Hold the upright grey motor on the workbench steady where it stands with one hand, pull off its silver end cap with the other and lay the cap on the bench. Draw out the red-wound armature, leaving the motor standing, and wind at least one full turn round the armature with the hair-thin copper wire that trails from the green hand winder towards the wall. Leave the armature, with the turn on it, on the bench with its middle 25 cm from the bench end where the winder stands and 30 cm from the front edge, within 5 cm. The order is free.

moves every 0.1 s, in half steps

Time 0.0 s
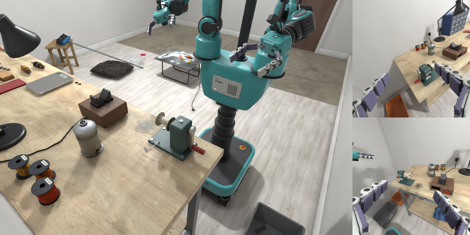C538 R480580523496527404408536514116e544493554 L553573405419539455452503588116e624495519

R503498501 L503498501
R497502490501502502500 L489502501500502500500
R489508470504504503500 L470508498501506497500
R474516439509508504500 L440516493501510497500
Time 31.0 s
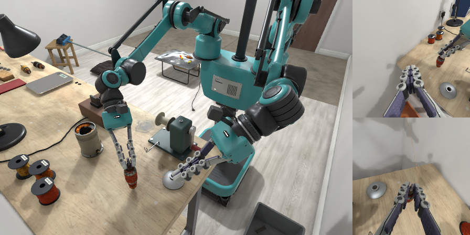C538 R464625352528565429407500463012e502552482 L504597321423559478473500596000e592532431

R508496485 L594428459498500505500
R510498476 L595446452
R512500471 L594462450
R513502473 L592480451
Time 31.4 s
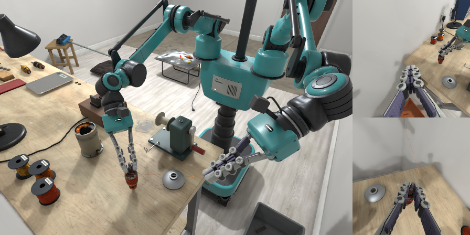C538 R466625348529565429407500463013e502556480 L520587313421558478473500596000e600531429

R511502478 L587492454
R508502485 L572500462
R506500490 L554502474
R503498494 L531500486
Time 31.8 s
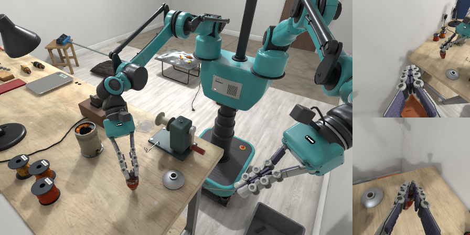C538 R467626344528565429407500463012e503561479 L533587306421557478473500596000e605536425

R502498499
hold
hold
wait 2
L497496504
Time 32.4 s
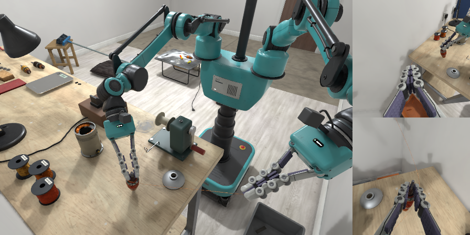C538 R467626343528565429407500463012e503561478 L535587305421557477473500596000e605537424

hold
hold
hold
R497494511 L506510503
R494492519 L514524501501500497500
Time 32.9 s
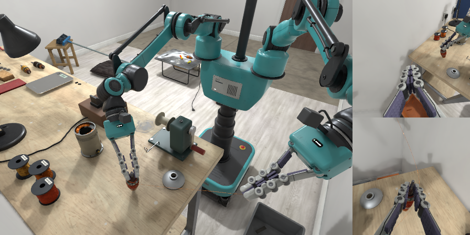C538 R467626343528564429407500463012e503561478 L535588305421557477473500596000e605537424

R489490531 L530548500
R487488536 L542564498
R486490537 L552578495500500500500
R487492532500500500500 L553582492
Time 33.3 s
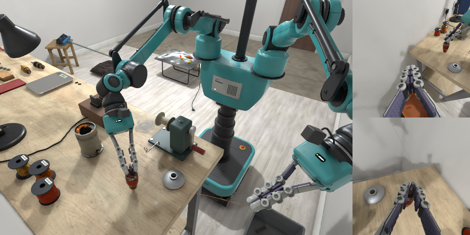C538 R466625348528564429407500463013e502555481 L541598304422558478472500596000e607540422

R489494526 L549580490
R492494520 L545576487
R494496514 L540570486500500500500
R497496511 L535564486
